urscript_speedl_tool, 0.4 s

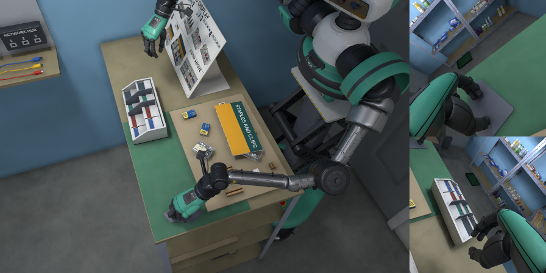R -158 877 1000, -1 100 -1, -62 -1 -78, 17, tips 15 31 124, 23 63 125, 7 63 125, -10 40 66, -21 38 59. L -37 1046 429, 1 100 0, 93 -1 36, 40, tips 16 -20 125, 23 -74 125, 6 -75 125, -10 -40 67, -21 -39 60. Base. Camera 1926, 2 82 57, 100 -3 0

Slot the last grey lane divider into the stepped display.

speedl(in_tool([0.000, 0.000, 0.000, 0.00, 0.00, 0.00]), a=5) # right
rq_move(208) # right
set_thumb([0.000, 0.000, 0.000]) # right
set_index([0.000, 0.000, 0.000]) # right
set_middle([0.000, 0.000, 0.000]) # right
set_ring([0.000, 0.000, 0.000]) # right
set_little([0.000, 0.000, 0.000]) # right
speedl(in_tool([-0.090, -0.001, 0.002, 0.00, 0.00, 0.01]), a=5) # left
rq_move(147) # left
set_thumb([0.002, 0.002, -0.002]) # left
set_index([0.000, 0.000, 0.000]) # left
set_middle([0.000, 0.000, 0.000]) # left
set_ring([0.000, 0.000, 0.000]) # left
set_little([0.000, 0.000, 0.000]) # left
set_base([0.000, 0.000, 0.000])
